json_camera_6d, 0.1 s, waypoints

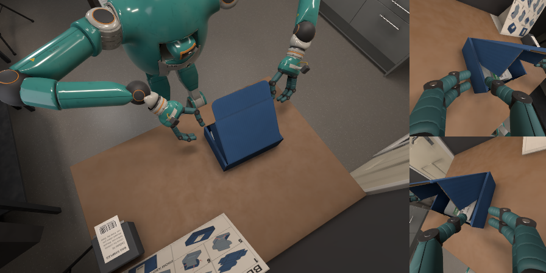R -30 -24 750, 72 45 52, -59 79 13, 38, tips 0 -28 145, 12 27 146, -12 27 146. L 281 -154 812, -30 90 31, -89 -14 -44, 24, tips 0 21 146, 12 -20 146, -12 -20 146. Base. Camera 808, 1 -40 -92
{"right": {"position": [-0.030, -0.024, 0.750], "rotation": [0.351, 0.406, -0.844, -0.595, 0.793, 0.134], "gripper": 0.038, "thumb": [0.000, -0.028, 0.145], "index": [0.012, 0.027, 0.146], "middle": [-0.012, 0.027, 0.146]}, "left": {"position": [0.281, -0.154, 0.812], "rotation": [0.357, 0.402, -0.843, -0.886, -0.141, -0.442], "gripper": 0.024, "thumb": [0.000, 0.021, 0.146], "index": [0.012, -0.020, 0.146], "middle": [-0.012, -0.020, 0.146]}, "base": [0.000, 0.000, 0.000]}

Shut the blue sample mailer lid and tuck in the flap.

{"right": {"position": [-0.035, -0.025, 0.715], "rotation": [0.374, 0.665, -0.646, -0.612, 0.700, 0.366], "gripper": 0.038, "thumb": [0.000, -0.027, 0.145], "index": [0.012, 0.027, 0.146], "middle": [-0.012, 0.027, 0.146]}, "left": {"position": [0.354, -0.089, 0.765], "rotation": [0.399, 0.580, -0.711, -0.825, -0.111, -0.553], "gripper": 0.025, "thumb": [0.000, 0.021, 0.146], "index": [0.012, -0.021, 0.146], "middle": [-0.012, -0.020, 0.146]}, "base": [0.000, 0.000, 0.000]}
